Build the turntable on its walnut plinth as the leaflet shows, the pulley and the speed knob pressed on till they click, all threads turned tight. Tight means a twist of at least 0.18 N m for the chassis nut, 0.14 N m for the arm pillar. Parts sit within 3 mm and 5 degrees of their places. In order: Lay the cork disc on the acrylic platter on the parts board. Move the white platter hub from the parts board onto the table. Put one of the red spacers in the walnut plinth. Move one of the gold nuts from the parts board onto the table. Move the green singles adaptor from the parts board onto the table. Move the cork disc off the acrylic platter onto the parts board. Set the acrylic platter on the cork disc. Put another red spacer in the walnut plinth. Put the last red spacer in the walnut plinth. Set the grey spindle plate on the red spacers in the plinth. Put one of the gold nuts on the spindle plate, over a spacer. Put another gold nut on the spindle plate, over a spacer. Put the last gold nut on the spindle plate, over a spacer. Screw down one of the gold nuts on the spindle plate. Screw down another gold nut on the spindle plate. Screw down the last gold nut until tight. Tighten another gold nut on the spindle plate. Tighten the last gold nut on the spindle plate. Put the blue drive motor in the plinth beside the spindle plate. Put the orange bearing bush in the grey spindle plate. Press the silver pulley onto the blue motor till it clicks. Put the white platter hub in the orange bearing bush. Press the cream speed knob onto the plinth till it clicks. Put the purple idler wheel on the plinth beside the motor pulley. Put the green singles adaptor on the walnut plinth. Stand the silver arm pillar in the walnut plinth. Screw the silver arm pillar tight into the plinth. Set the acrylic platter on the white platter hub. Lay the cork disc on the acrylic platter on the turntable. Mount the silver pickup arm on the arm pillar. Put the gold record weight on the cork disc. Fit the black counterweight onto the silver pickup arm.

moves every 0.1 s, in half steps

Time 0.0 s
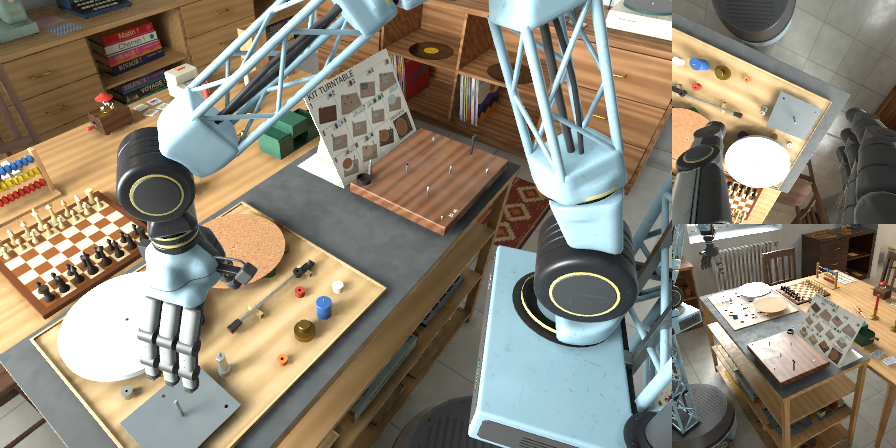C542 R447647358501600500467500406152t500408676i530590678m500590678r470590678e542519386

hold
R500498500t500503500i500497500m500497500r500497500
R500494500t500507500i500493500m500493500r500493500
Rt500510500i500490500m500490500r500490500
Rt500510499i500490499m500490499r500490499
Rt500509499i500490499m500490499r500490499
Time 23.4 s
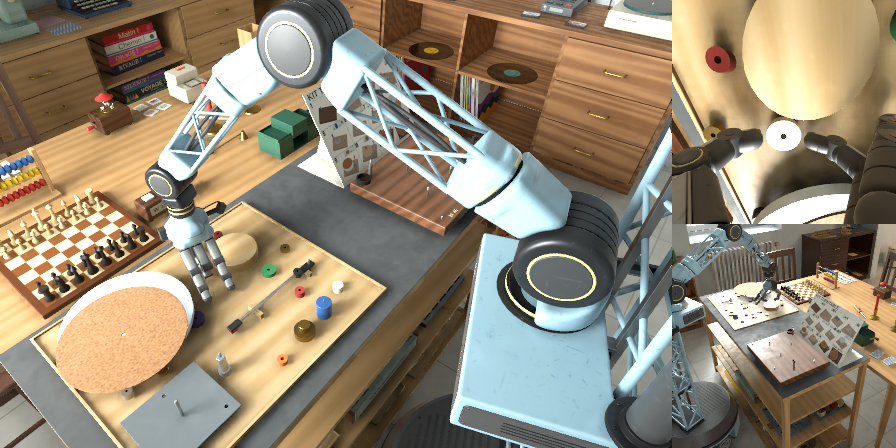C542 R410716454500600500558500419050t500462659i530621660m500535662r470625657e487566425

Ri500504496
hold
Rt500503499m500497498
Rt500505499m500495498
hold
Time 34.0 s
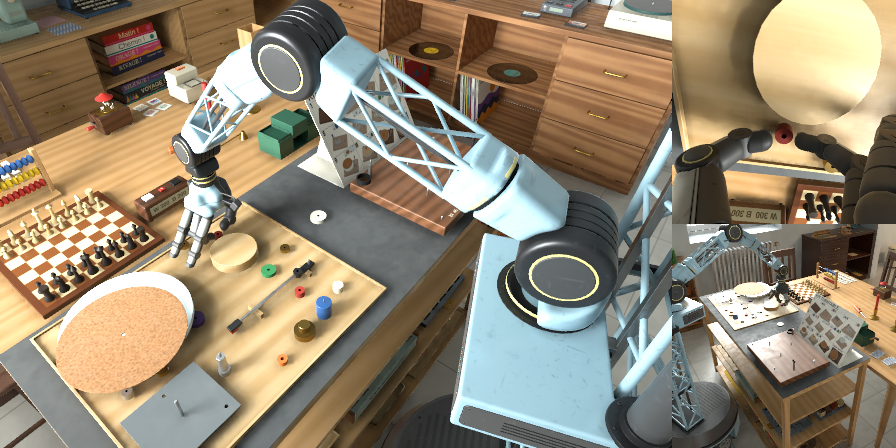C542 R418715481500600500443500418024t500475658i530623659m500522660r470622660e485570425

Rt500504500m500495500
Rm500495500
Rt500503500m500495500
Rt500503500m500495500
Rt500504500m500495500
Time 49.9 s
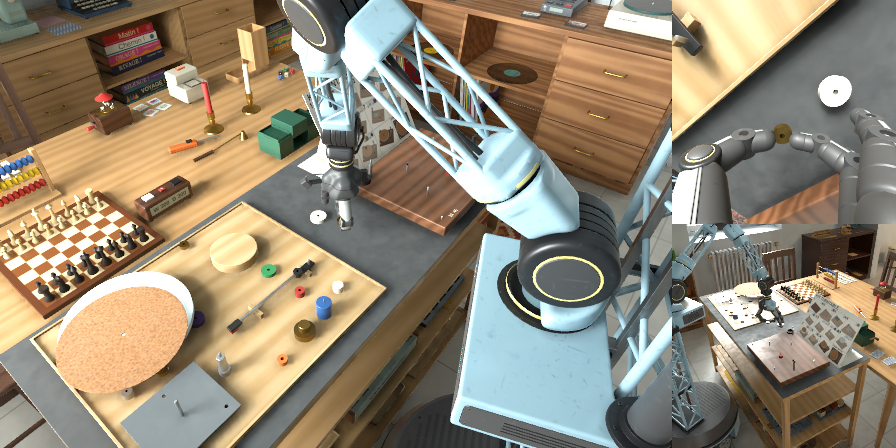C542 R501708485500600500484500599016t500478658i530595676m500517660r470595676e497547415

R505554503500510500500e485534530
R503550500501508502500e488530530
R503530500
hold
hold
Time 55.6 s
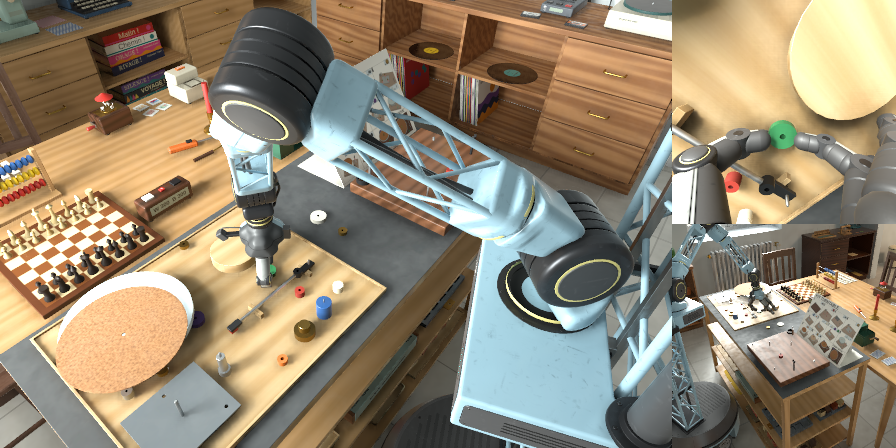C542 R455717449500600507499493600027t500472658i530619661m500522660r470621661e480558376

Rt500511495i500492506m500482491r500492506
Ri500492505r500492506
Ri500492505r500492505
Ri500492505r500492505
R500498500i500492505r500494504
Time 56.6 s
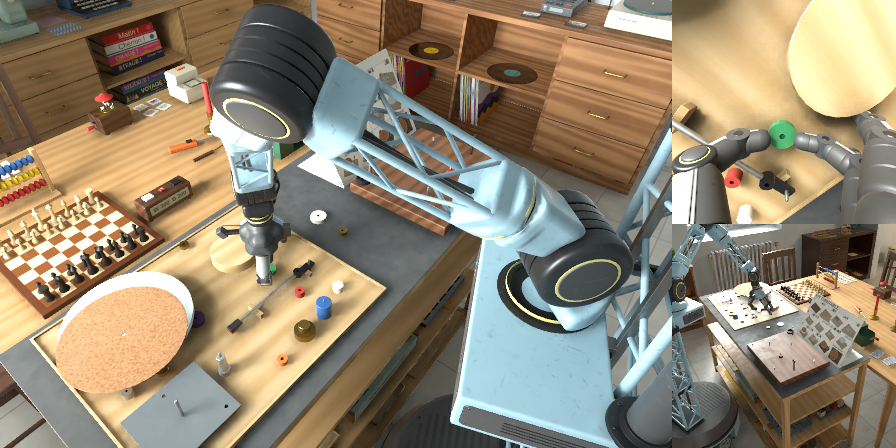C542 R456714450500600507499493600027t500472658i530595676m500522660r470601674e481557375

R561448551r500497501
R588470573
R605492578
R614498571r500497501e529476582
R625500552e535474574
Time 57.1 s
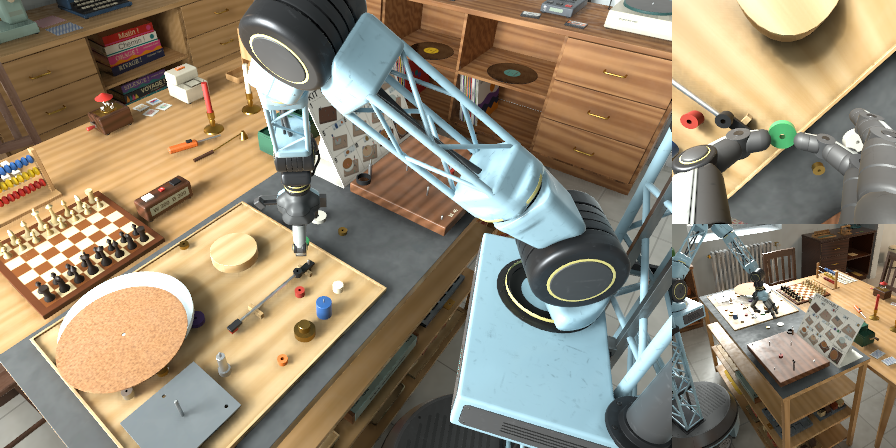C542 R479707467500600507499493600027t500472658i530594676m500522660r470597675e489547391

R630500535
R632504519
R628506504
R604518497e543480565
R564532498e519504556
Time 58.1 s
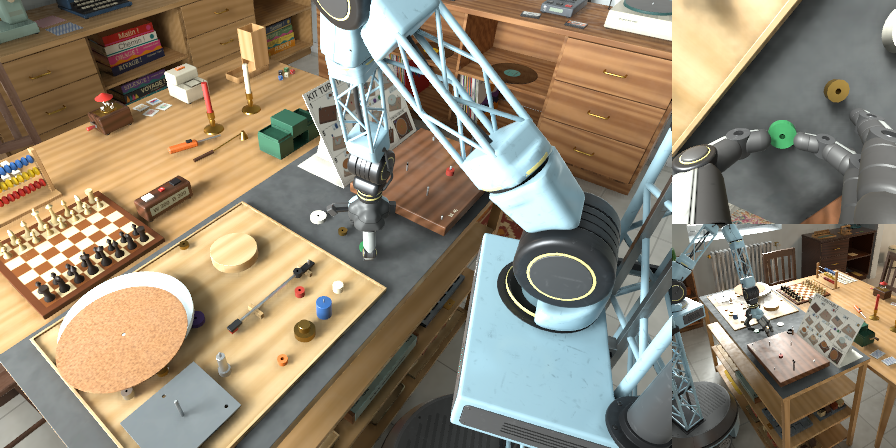C542 R517719471500600507499493600027t500472658i530594676m500522660r470595676e506543424

hold
hold
Rt500506497m500490495
Rt500501500m500499500
Rt500499500m500501500
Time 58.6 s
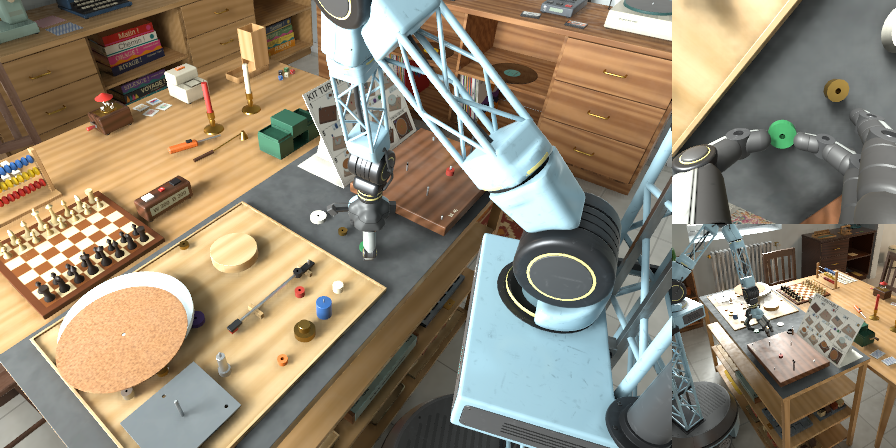C542 R517719471500600507499493600027t500472658i530594676m500522660r470595676e506542424

hold
Rt500498500m500502500
Rt500498500m500502500
Rt500495500m500505500
Rt500493500i500512494m500509500r500514493
Ri500519490r500520489
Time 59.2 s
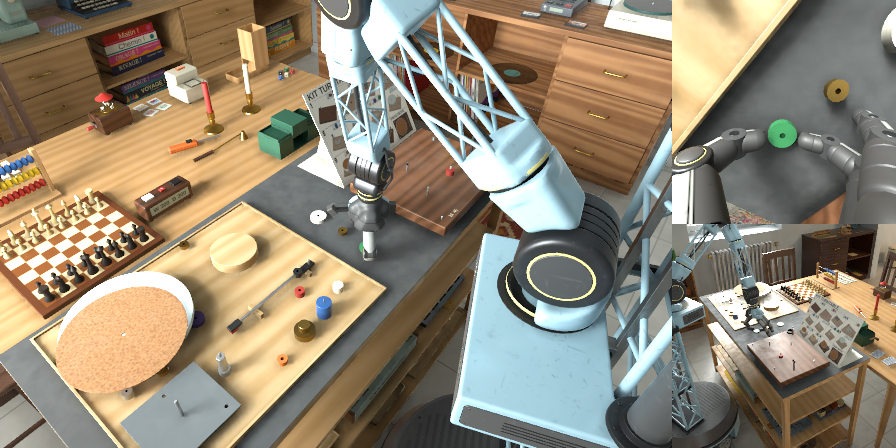C542 R517719471500600507499493600040t500466658i530601673m500529660r470602673e506542424

Rt500497500i500524485r500522486
R500488500i500517488r500515489
R500458500i500511491m500501500r500510492
R500434500i500506495r500506495
R500426497i500504497r500504497
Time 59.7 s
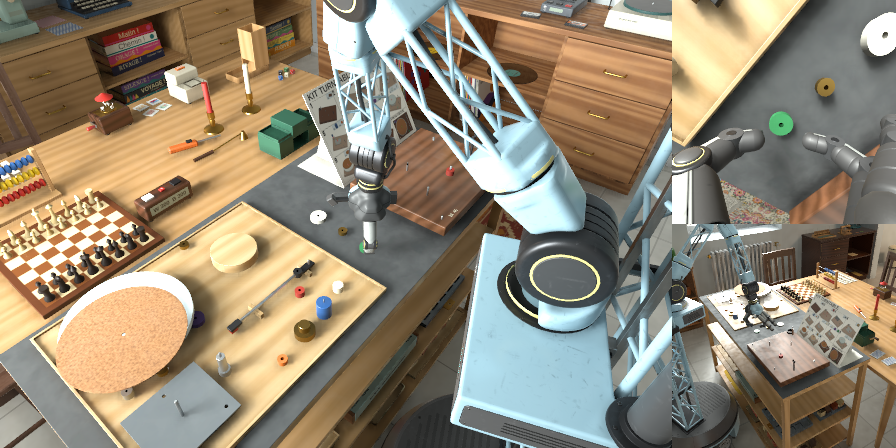C542 R517709471499600507499493600045t500464658i530623658m500533660r470623659e507538417

R500442500
R500470500r500501499
hold
hold
hold
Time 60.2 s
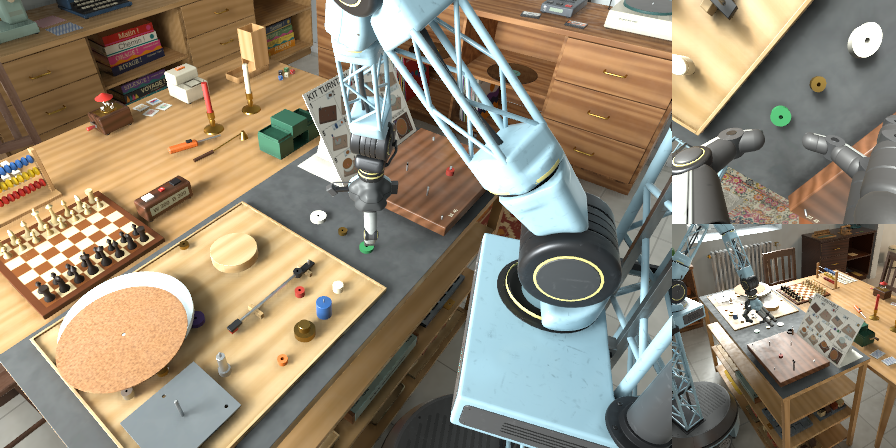C542 R517703471500600507499493600045t500464658i530625657m500533660r470624657e509533410

Rt500495506i500496503m500506506r500497503
Rt500479517i500486511m500523516r500486511
Rt500458519i500479514m500543518r500474517
Rt500451512i500475516m500546511r500475516
Ri500478511m500529503r500479510
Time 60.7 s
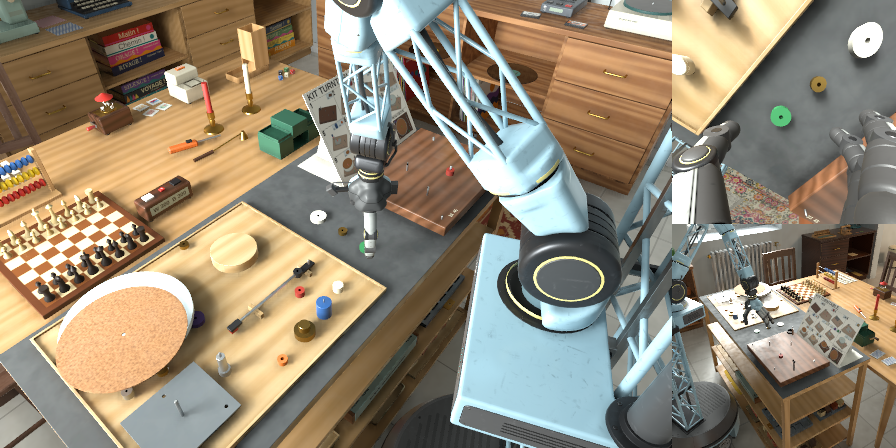C542 R517703471500600507499493600124t500427679i530604672m500575680r470602673e508534410

Rt500482498
Rt500493498m500506499
Rr500499501
R497498500500498500500t500500499i500498500m500500499r500497500
R482490496503482495500t500505499i500495500m500494499r500494500
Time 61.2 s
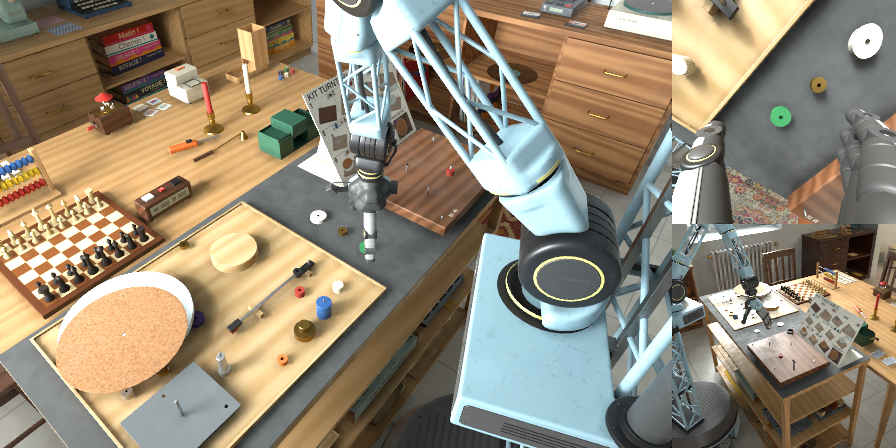C542 R517703471500600507497493600152t500409677i530589678m500588678r470588678e508534409

R464480490508462491500t500508499i500492500m500491499r500491500
R451474483510452490500t500509499i500490500m500491500r500490500
R448472482511452489500t500510499i500490500m500491500r500490500
R442470482513452490500t500509500i500490500m500490500r500490500
R437466478515452490500t500508500i500490500m500489500r500490500e490494413
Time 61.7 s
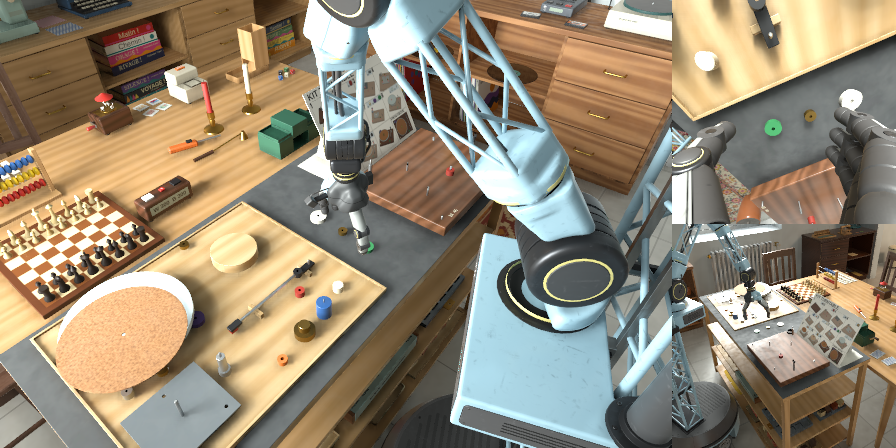C542 R503695467504598518454486588126t500423676i530573678m500572678r470573678e506531393

R432462475517454492500t500507500i500489500m500489500r500489500
R424460468518454494500t500507500i500489500m500489500r500489500
R412454462519456498500t500507500i500489500m500489500r500489500
R403448457518458504500t500508500i500489500m500488500r500489500
R396444452517464512500t500509500i500489500m500488500r500489500
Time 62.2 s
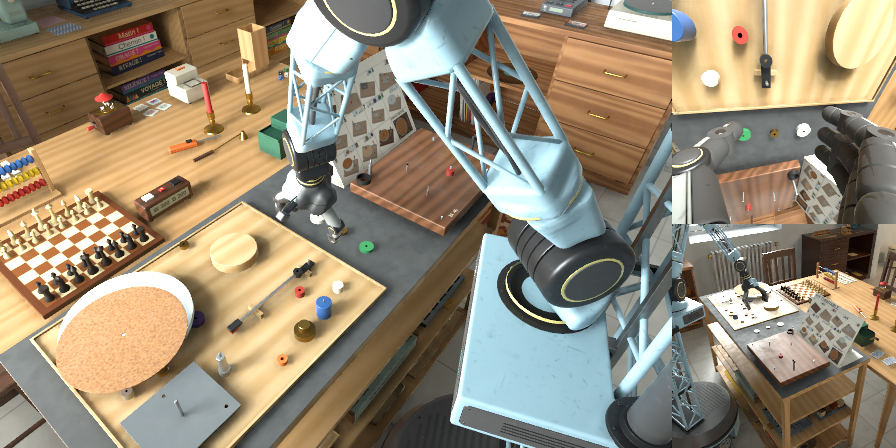C542 R480683458495594533424474559099t500433676i530556678m500555678r470556678e509527370

R394444449514472517500t500509500i500488500m500488500r500488500
R396446445512476521500t500510499i500488500m500489500r500488500
R398450438512478521500t500510499i500488500m500489500r500488500
R402452434510478520500t500510500i500489500m500489500r500488500
R403454429510476520500t500510500i500489500m500488500r500488500
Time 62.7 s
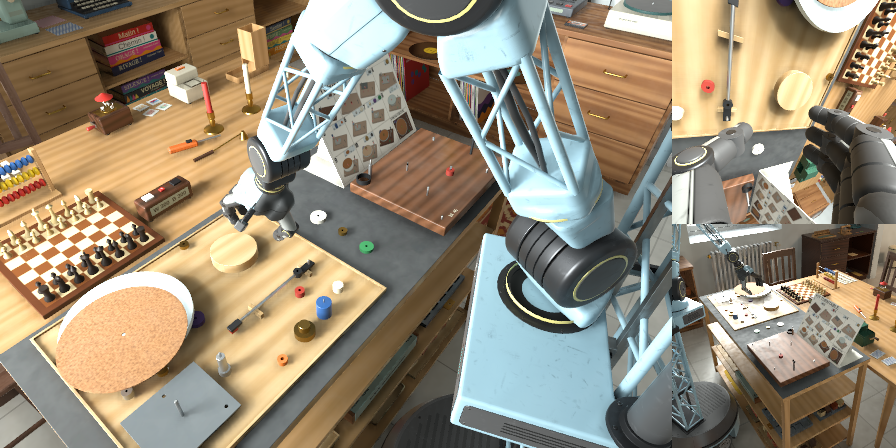C542 R455670444473588539419457540071t500445676i530541678m500540678r470540678e521521359

R404456423509476521500t500511500i500488500m500489500r500489500
R407458418509478521500t500512500i500495500m500495500r500495500
R412464411510478520500t500512500i500495500m500496500r500496500
R419470403512476519500t500512500i500497500
R427476397512476519500t500512500
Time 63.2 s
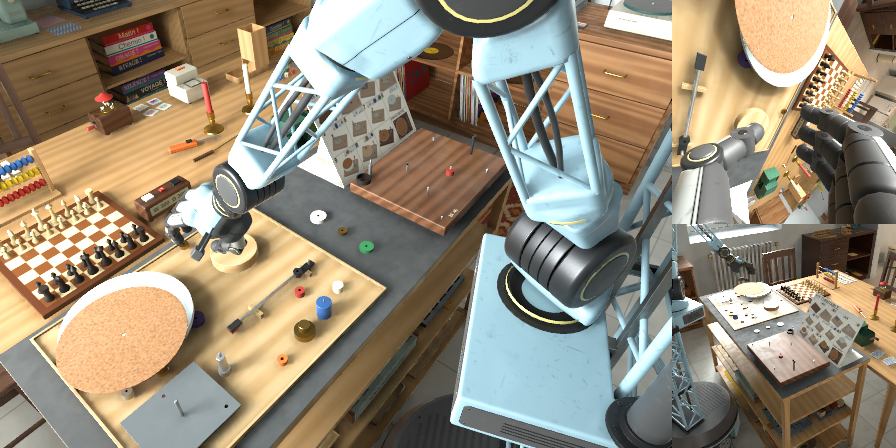C542 R430660421450577539422441518045t500461676i530530678m500530678r470530678e527518352

R432480391512476516500t500504499i500496499m500496499r500496499e509500475
R441488383513472513500t500501500i500499500m500499500r500499500e507502479
R453496382514468512500t500502500e505502483
R467504384515460509500t500504499i500499500m500499500r500499500e502500496
R476508392515458506500t500511498i500495499m500496499r500495499e497500502
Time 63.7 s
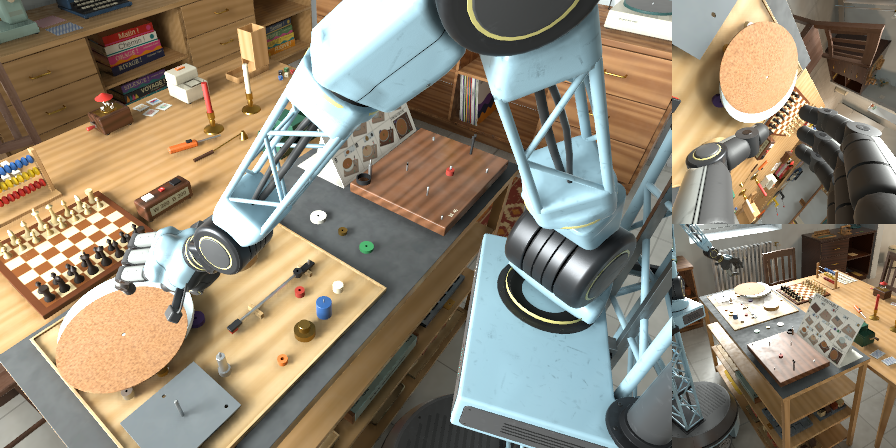C542 R415658388431566530428432485036t500468675i530527678m500527678r470527678e529519345

R478514420509482505500t500501500i500501500m500501500r500501500e488512479
R478518449501510507500t500499501e480530442
R476520466496526508500e481540418
R480518478496530508500e486548404
R482516484496530508500e491556395
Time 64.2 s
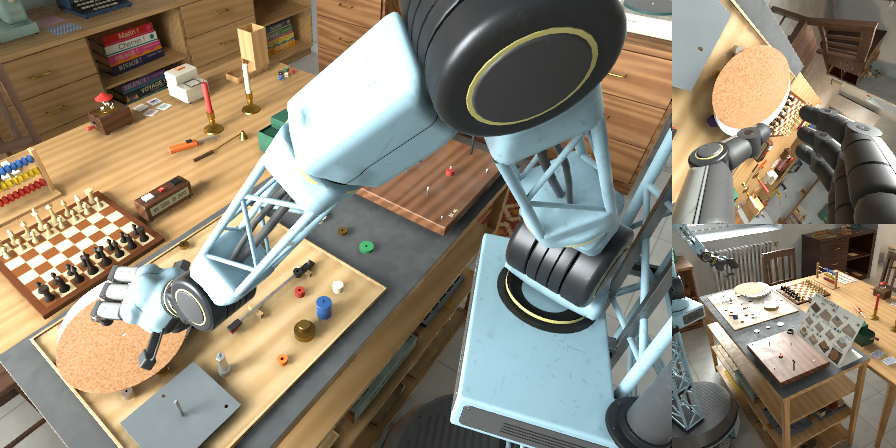C542 R409662377432561539431428494035t500469676i530528678m500528678r470528678e525527330

R482514484498528507500e497560393
R485512484497526505500
R487508487497522505500e502552422
R487506487499520506500e496538452
R486508488499520506500
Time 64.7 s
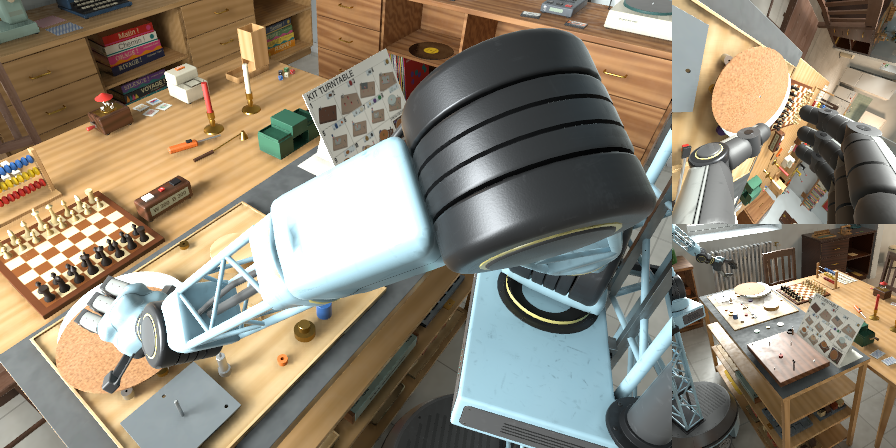C542 R405665373438559552436424510036t500469676i530528678m500528678r470528678e524540308

R483512488497524505500e473510514
R476516483493534508500e454504539
R471520477493542511500e442518536
R468526472493548511500e440538517
R468528469491548512500e441552503
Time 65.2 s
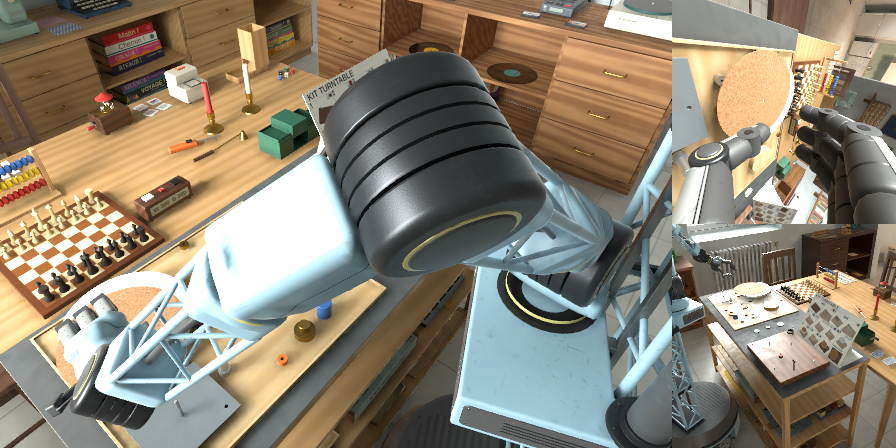C542 R398670367455558568451421535036t500469676i530528678m500528678r470528678e513546314

R467528470491548512500e440560499
R466530473491548512500e438568498
R466536473493548511500e435576498
R466544473493548511500e433586499
R467560475491546512500e429594507
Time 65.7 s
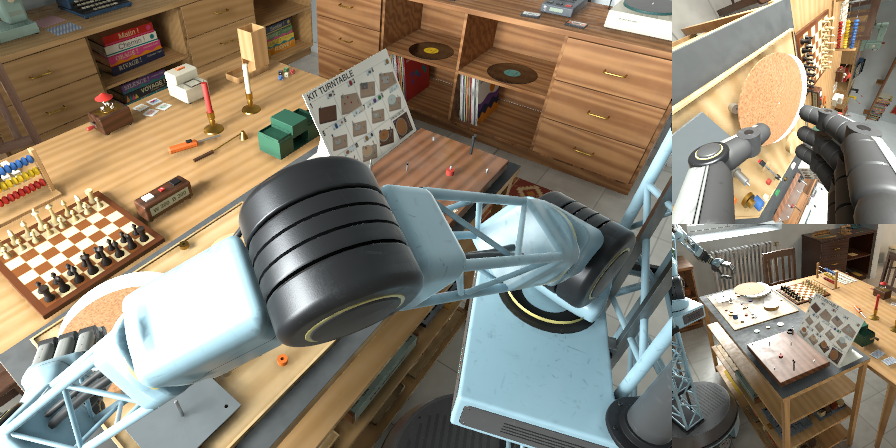C542 R391678360479560578477420555036t500469676i530528678m500528678r470528678e496564313

R471582479493540511500e422596531
R479606489495526507500e425592541
R488606497497514502500
R497566500
hold
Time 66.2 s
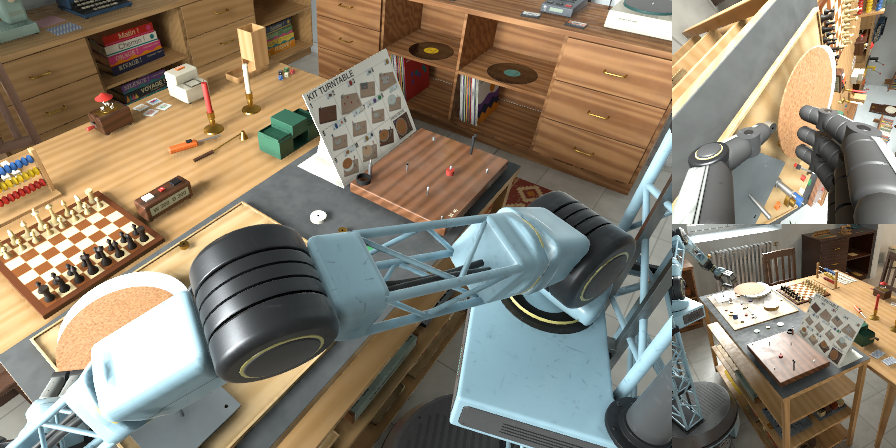C542 R387701357494562579494421561036t500469676i530528678m500528678r470528678e481586319

R501498502
hold
hold
R501514524
R501528550
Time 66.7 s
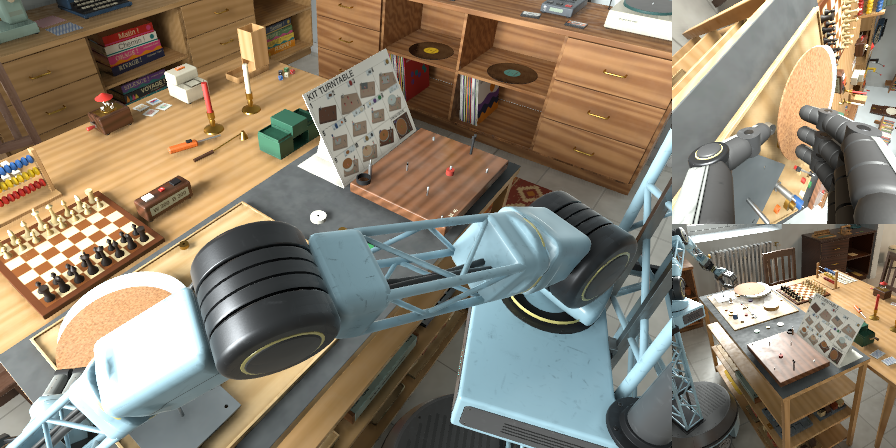C542 R387703360493562578494421561036t500469676i530528678m500528678r470528678e480586320

R499528560
R497512548e493502511
R499502528e498498504
Re500498503
hold
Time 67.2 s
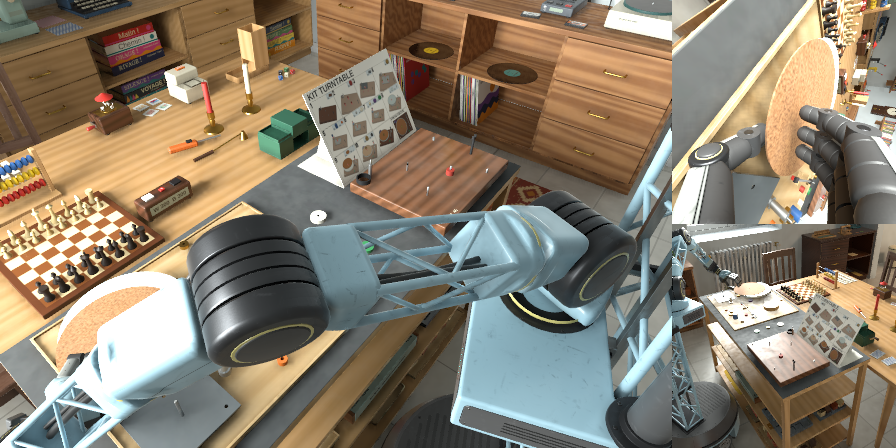C542 R386706369493562578494421562036t500469676i530528678m500528678r470528678e478587323

hold
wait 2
Rt500503500i500497500m500497500r500497500
Rt500505500i500495500m500496500r500496500
Rr500496500
Rt500505500i500495500m500496500r500496500
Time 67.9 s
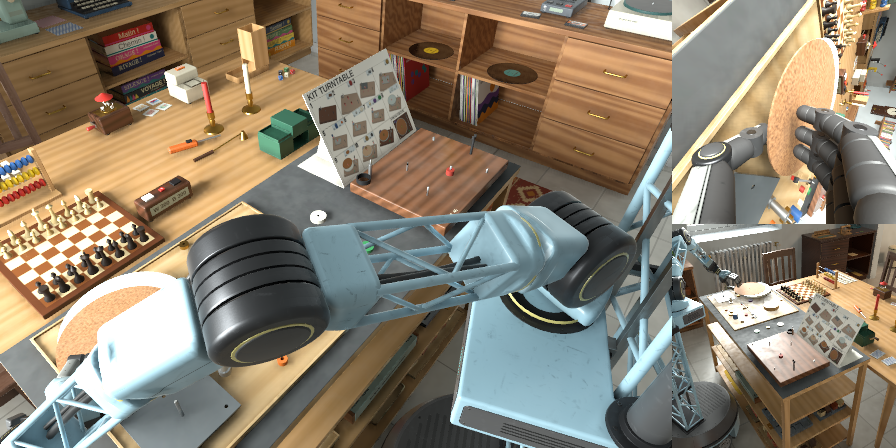C542 R386706369493562578494421562028t500473676i530524678m500525678r470525678e478587323

Rt500505500i500495500m500496500r500496500
Rt500505500i500495500m500496500r500496500
Rt500505500i500495500m500496500r500496500
Rt500505500i500495500m500496500r500496500
Rt500505500i500495500m500496500r500496500
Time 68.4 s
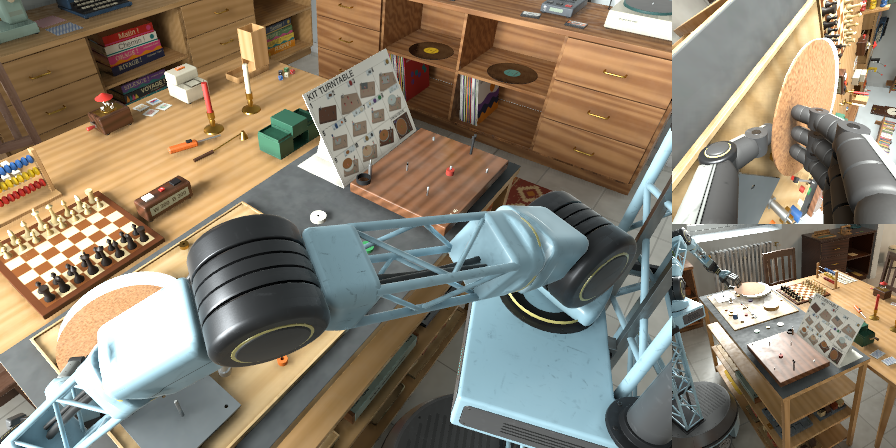C542 R386706369493562578494421562016t500480676i530517678m500519678r470519678e478587323

Rt500505500i500495500m500496500r500496500
Rt500505500i500495500m500496500r500496500
Rt500499500i500499500m500496500r500496500
Ri500500499m500496500r500495500
Rt500499499m500496500r500501500
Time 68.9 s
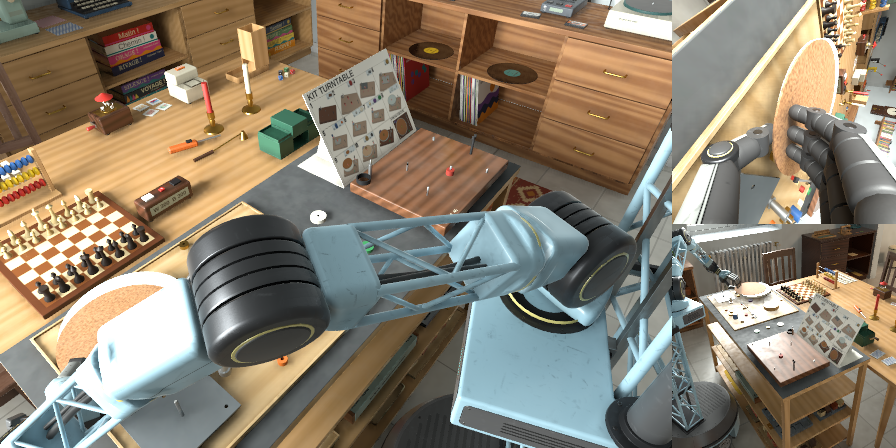C542 R386706369493562578494421562010t500480676i530514678m500514678r470514678e478587323

Rm500496500r500502500
Rt500506498i500498499m500499499r500498499
Rt500514495i500494498m500495498r500492498
Rt500522491i500490497m500491496r500488496
Rt500522490i500489496m500488495r500489496
Rr500488495
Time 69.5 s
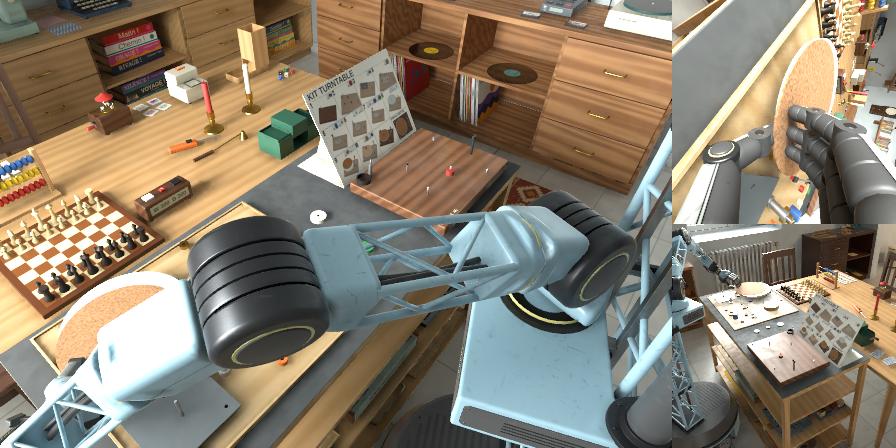C542 R386705369493561579494421561006t500484675i530513677m500513678r470513678e478587322

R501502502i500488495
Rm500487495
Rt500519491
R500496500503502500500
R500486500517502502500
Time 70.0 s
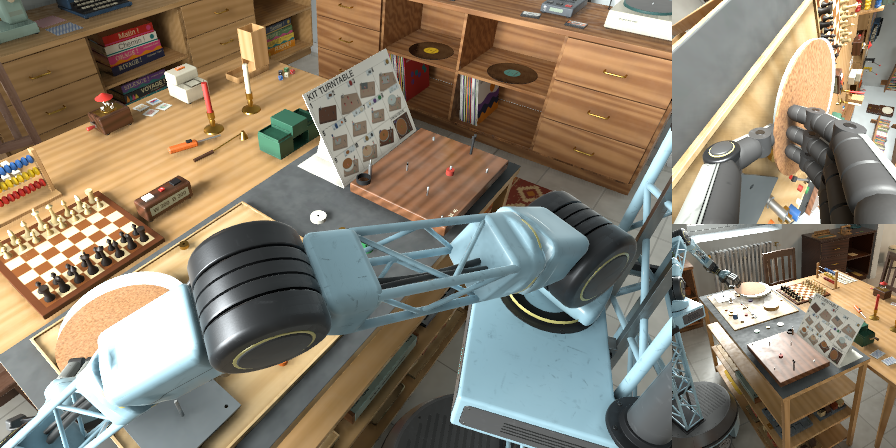C542 R387705369493560580494420559005t500485675i530513677m500513678r470513678e479589321

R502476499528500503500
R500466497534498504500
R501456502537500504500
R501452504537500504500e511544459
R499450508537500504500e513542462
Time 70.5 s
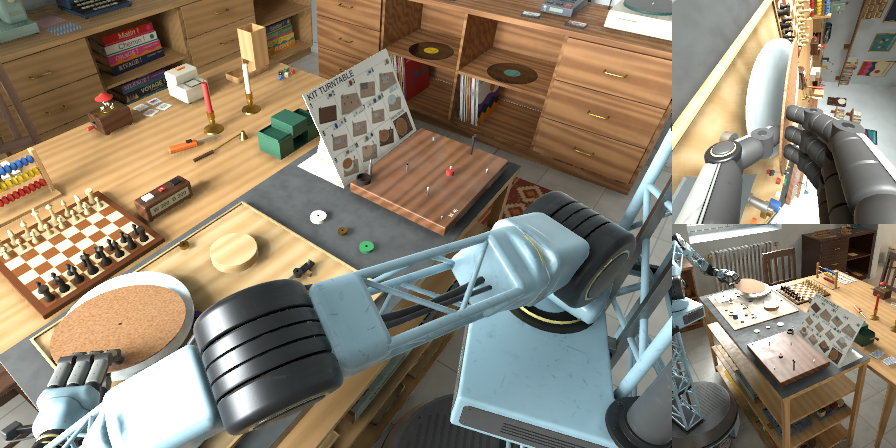C542 R387696369492535593497406535000t500488674i530510676m500510677r470510676e481598311

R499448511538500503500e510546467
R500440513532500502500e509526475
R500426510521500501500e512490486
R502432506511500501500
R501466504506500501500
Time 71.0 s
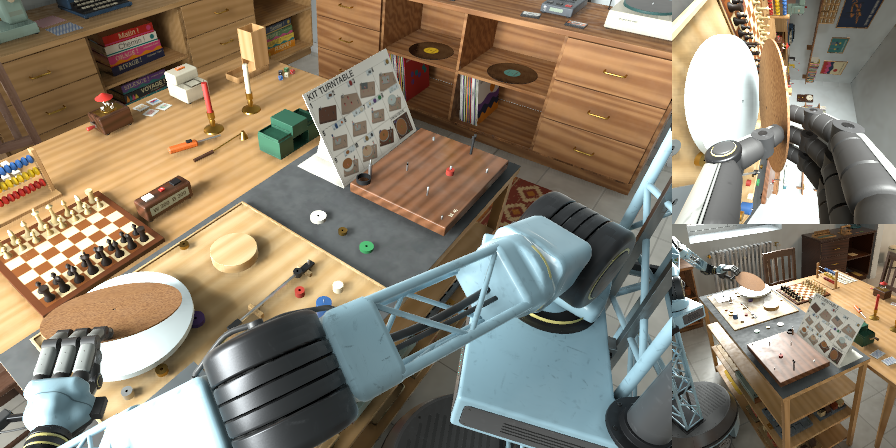C542 R386679372491511599499401511000t500489673i530510676m500510677r470510676e484600306

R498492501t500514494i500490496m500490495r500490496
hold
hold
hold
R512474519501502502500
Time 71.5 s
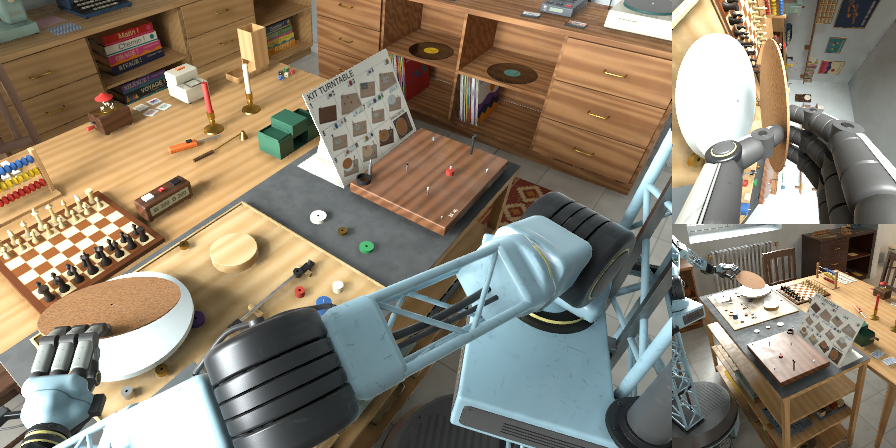C542 R386677372491509599499400509000t500489673i530510676m500509677r470510677e484600306

R528454539501506502500
R546466565500510500500e509454508
R557500580499512498500e503470510
R566518583502512499500e498478514
R570518585500512500500t500513495e495482517
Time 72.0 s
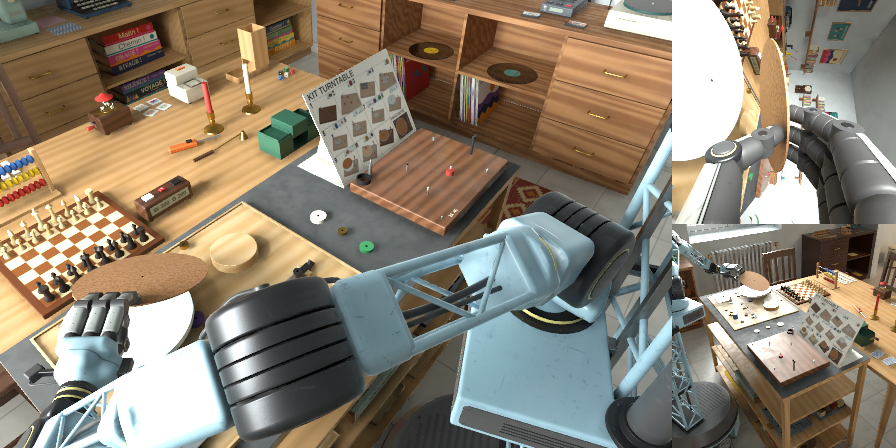C542 R397672386498509600500400509000t500489673i530510676m500509677r470510677e486590308

R573518583500514500500e495484517
R573518580500514500500e495486517
R576518577500514500500e495486517
R579518575500514500500e494488518
R580518572500514500500e494490518
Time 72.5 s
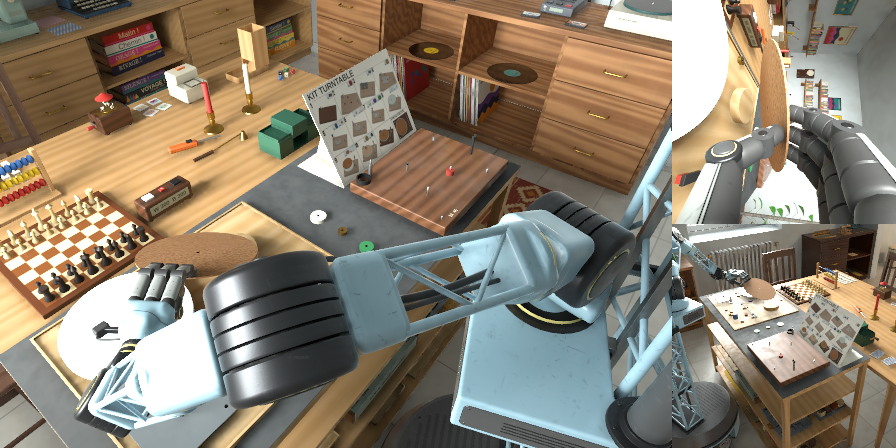C542 R419677410510509599501400509000t500489674i530510676m500509677r470510677e485586312

R575522566500514500500e491498517
R549544543497510500500e484520512
R520570520494504499500e479538509
R506580513484502502500e479522522
R504572525471500505500e482486542
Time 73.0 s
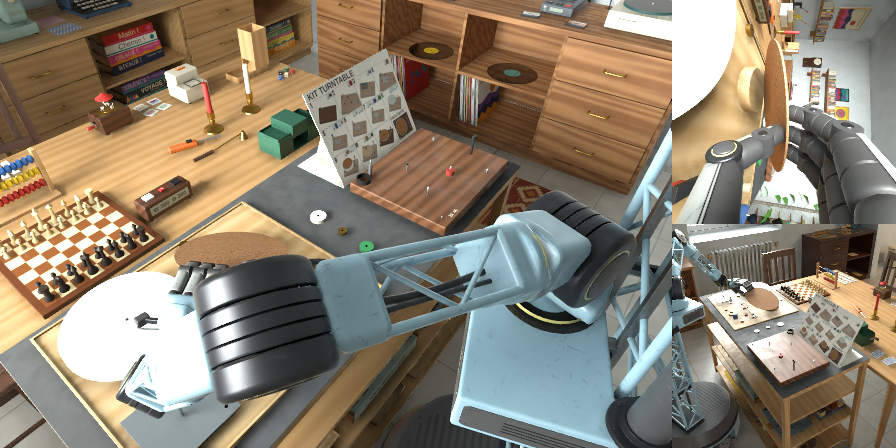C542 R430689420517511598502401511000t500489674i530510676m500509677r470509677e480591316

R507560535462500507500e485460558
R508552542461500508500i500489495m500489495r500489495e486450567
R508546549462500507500e487450571
R509540557464500506500e488452575
R510532555468500505500t500516493i500490496r500491496e490458574
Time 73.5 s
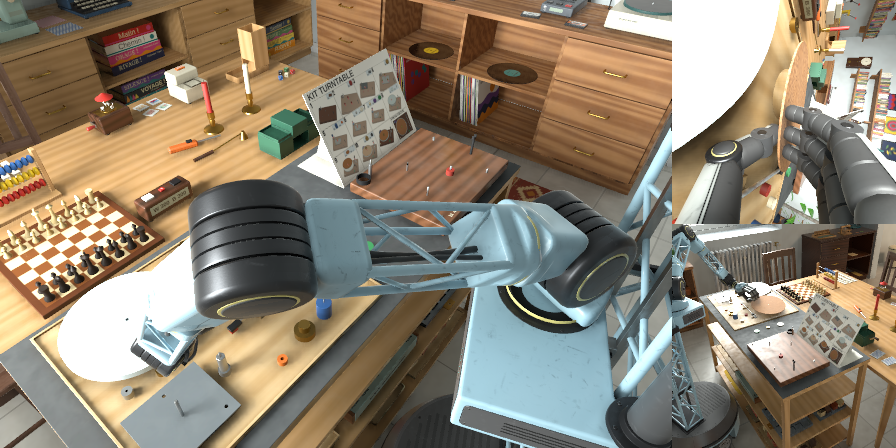C542 R432706432515544588508410544000t500486675i530509676m500509676r470508676e476581333

R507522548475500504500e494464563
R505512529484498502500
Rt500519491m500490496r500491497
hold
R500502500
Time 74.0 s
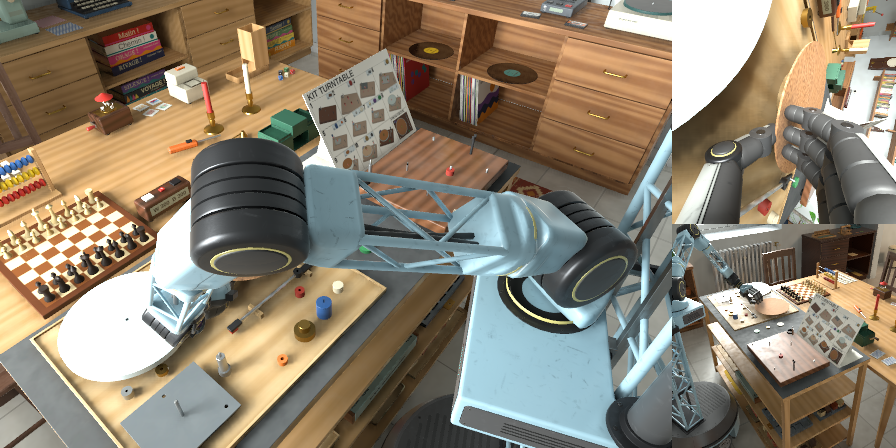C542 R433709438514554583509416553001t500484676i530509676m500509676r470508676e475577341

Rt500515493i500493497m500493497r500494498
Rt500505498i500498499m500498499r500498499
Rt500499500i500501500m500501500r500501500
hold
Ri500501500m500501500r500501500
Rt500500499i500501500m500501500r500501500
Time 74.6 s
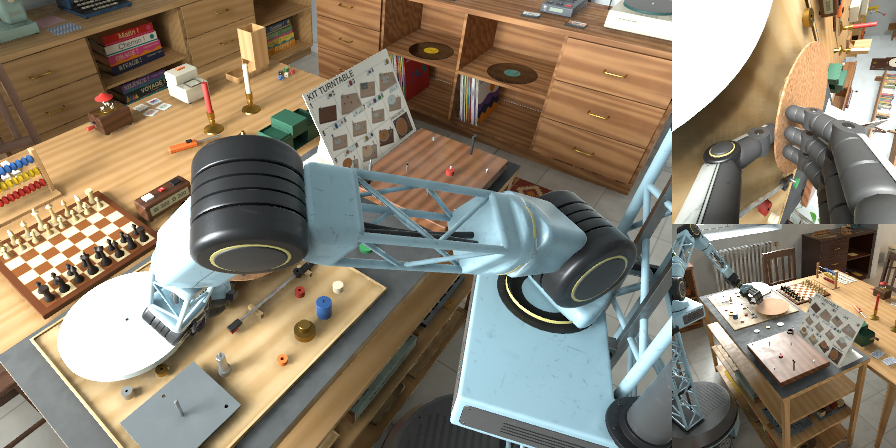C542 R433710438514554583509416554005t500482677i530510676m500510676r470510676e475576341

Rt500498499i500504500m500504500r500504500
Rt500494499i500509501m500509501r500509501
Rt500490499i500513501m500513501r500514501
Rt500490499i500514501m500514501r500514501
Rt500492500i500510501m500510501r500511501
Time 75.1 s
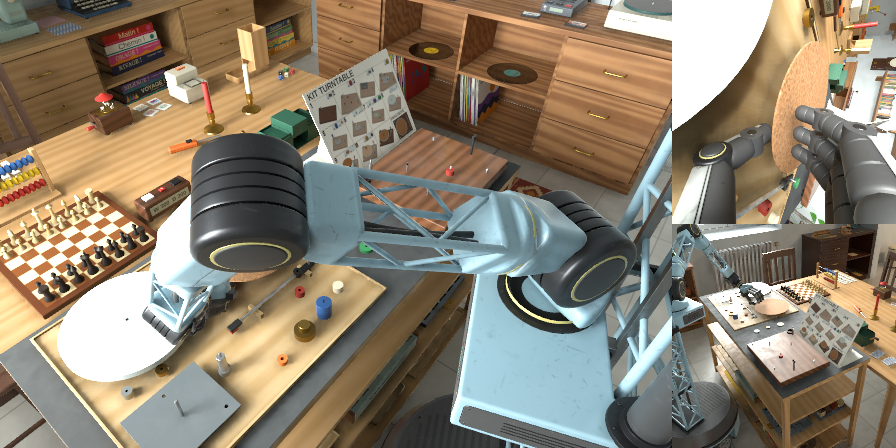C542 R433710438514555583509416554025t500474676i530523677m500522677r470522677e475576341

hold
hold
hold
R500500497t500497500m500501500
R498498484493500501500t500496500
R495496471487500503500
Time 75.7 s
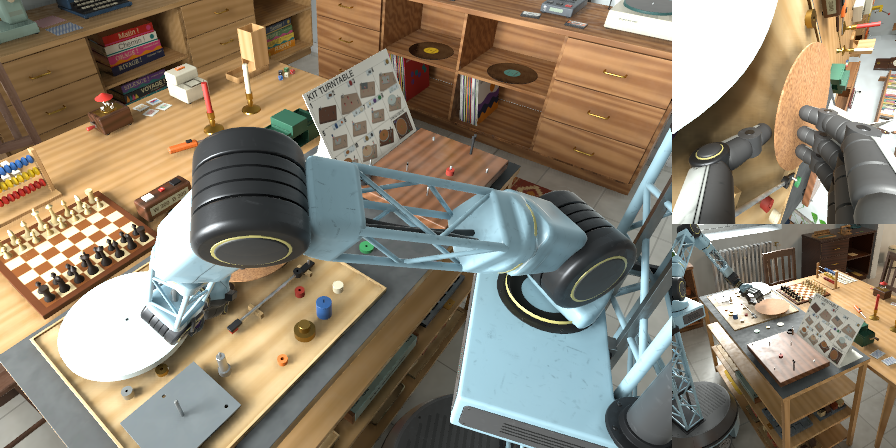C542 R433709436513557581509418557035t500470675i530528678m500528678r470528678e476575342

R492492458488502501500t500496501
R492488451t500498500
R493470452t500501500e519474482
R494454464500496500500
R494454479500480500500
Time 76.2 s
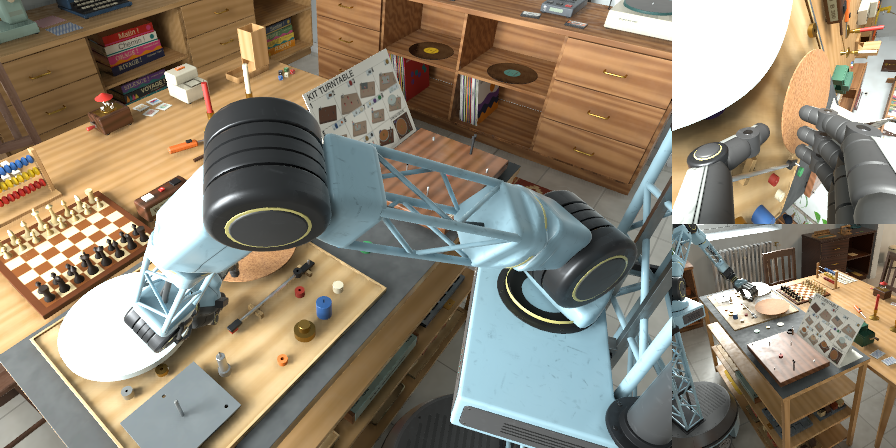C542 R431702425511560579508420560036t500469676i530528678m500528678r470528678e481566341

R494468492500462500500
R493474498500454500500e542470447
R495476497500452500500e542480437
R493478498500454500500e541490429
R495480497500458500500e537508418
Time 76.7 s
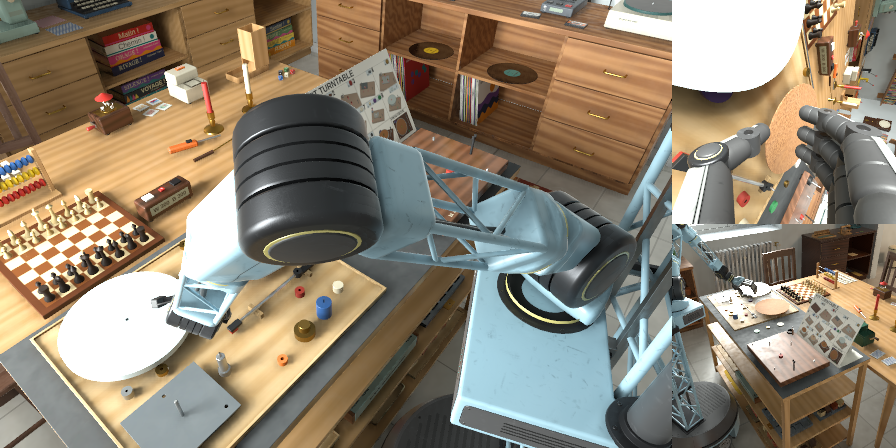C542 R428695424479561577484421559036t500469676i530528678m500528678r470528678e491559328

R496484498500466500500e532524414
R499488498500476500500e523532426
R498492501500484500500e516528446
R498492501501486502500e511512471
R500492500501486502500e506494498
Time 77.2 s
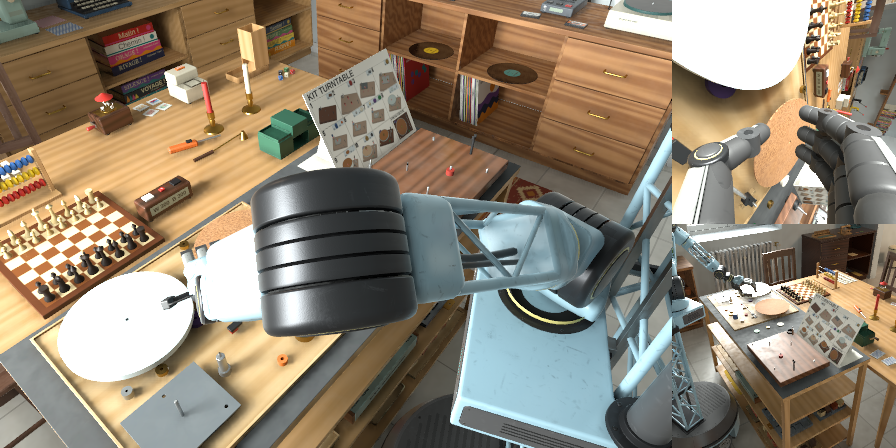C542 R427693424465561571473421554036t500469676i530528678m500528678r470528678e497564313

R500494500500486500500e501472527
R497494500500486500500
R496490501500480500500
R494488499500474500500
R496486501498470501500
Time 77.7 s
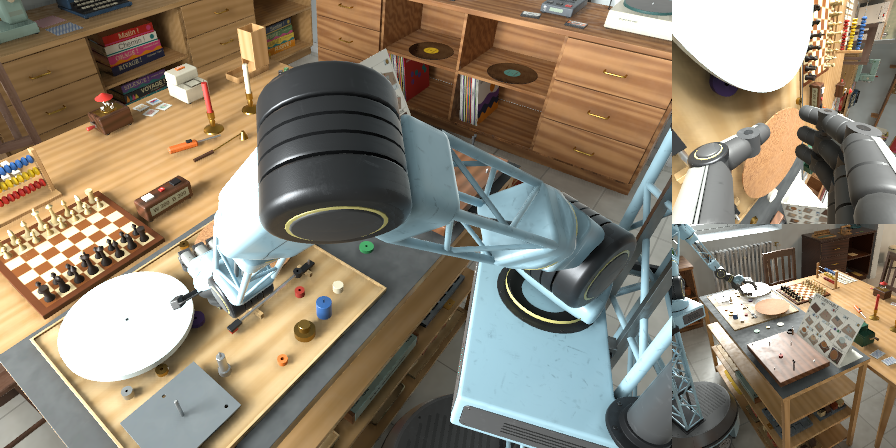C542 R427691424455561566464421549036t500469676i530528678m500528678r470528678e497552327

R493486501498466501500
R493486501497460500500
R491486502497456500500
R492486503498454501500
R492490503498454501500
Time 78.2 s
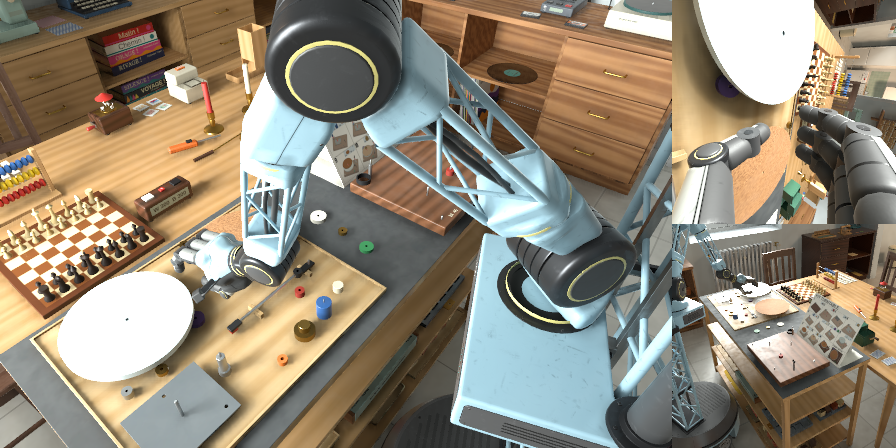C542 R424687423433561543448421531036t500469676i530528678m500528678r470528678e498539356

R491492502497452500500
R492494503497452500500
R491496505498452501500
R491500505498450501500
R488504504499450498500
